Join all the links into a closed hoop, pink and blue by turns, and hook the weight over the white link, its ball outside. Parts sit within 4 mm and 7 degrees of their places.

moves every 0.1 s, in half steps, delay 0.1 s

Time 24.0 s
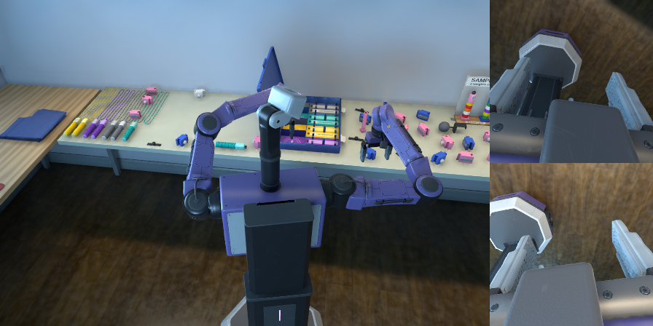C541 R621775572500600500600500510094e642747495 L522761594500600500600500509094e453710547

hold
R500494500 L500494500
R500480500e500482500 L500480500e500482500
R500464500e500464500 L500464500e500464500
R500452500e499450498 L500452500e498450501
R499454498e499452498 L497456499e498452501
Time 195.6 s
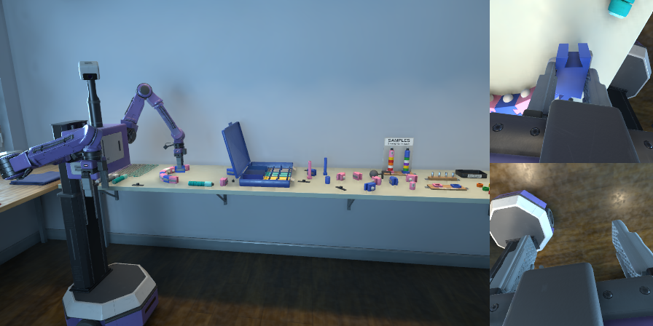C513 R351600566500600500481500402094e271573567 L388633788500600499492499400034e341509784

L499498503
hold
L500512500
L500534500502502499500
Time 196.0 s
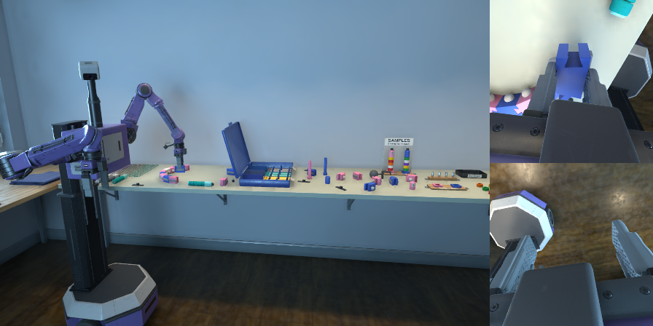C513 R351600566500600500482500402094e271573567 L388633789500600499492499400034e341509784

L500550500
L500552500500504500500
L500550500500502500500
L498548501
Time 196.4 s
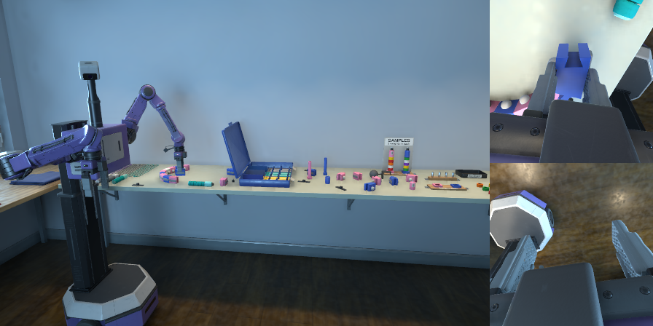C513 R351600566500600500482500402094e271573567 L388640789500600500490500400034e349513785

L497552499
L499556498
L500550500
hold
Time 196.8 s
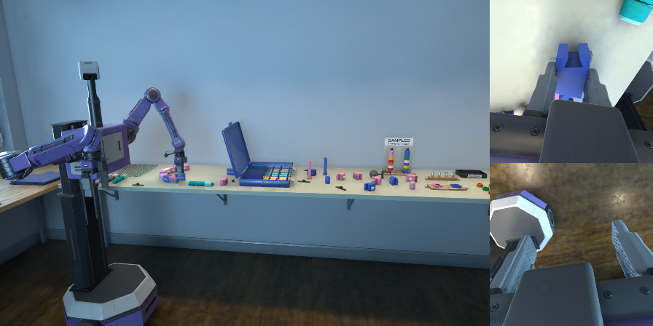C513 R351600566500600500482500402094e271573567 L388649789500600500490500400034e356518785

hold
hold
hold
hold
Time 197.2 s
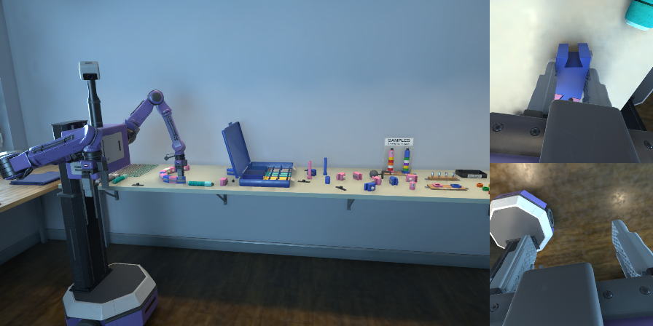C513 R351600566500600500482500402094e271573567 L388652789500600500490500400034e358519785

L500500500500500500515
hold
hold
hold
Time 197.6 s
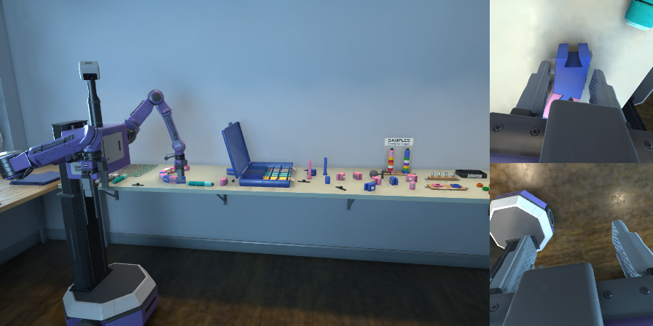C513 R351600566500600500482500402094e271573567 L388652789500600500490500400049e358519785

L500496500
L502468499e470480506
L507438491
L529430454
L554442411
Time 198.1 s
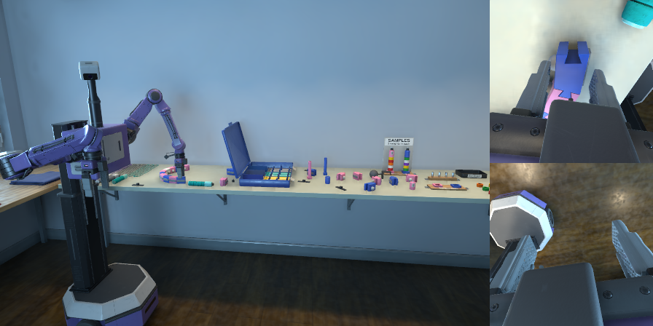C513 R351600566500600500482500402094e271573567 L389646788500600500490500400049e352514785

L576464374
L590482355
L593492348
L593496346
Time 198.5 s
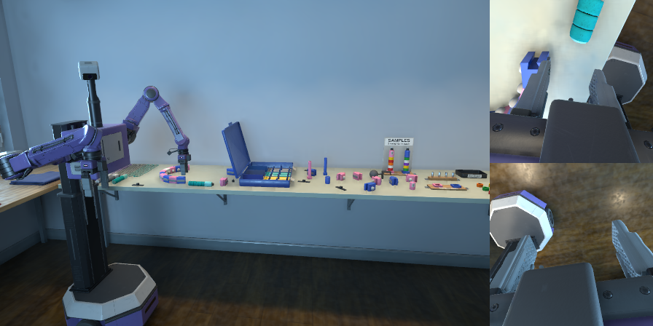C513 R351600566500600500481500402094e271573567 L401640769500600501490501400049e358514771

L592498344
L590498349
L578500367
L563500395
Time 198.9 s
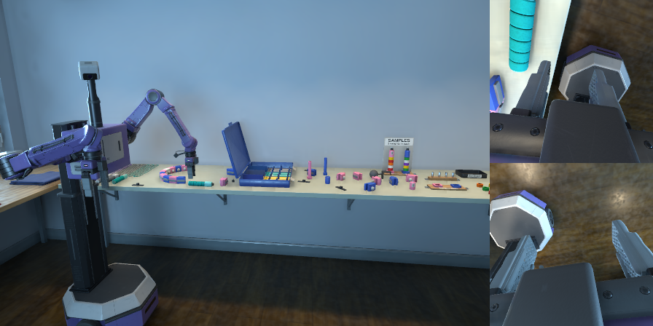C513 R351600566500600500482500402094e271573567 L416639744500600501490501400049e367520757

L540500434
L521498468497500499500
hold
L501500497
